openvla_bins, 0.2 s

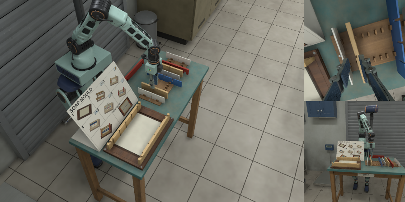R 13 -104 1792, 1 65 76, 50 -66 56, 26. Base. Camera 1395, -1 -65 -76

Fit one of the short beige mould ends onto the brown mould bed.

125 123 136 128 125 126 47 128 128 128
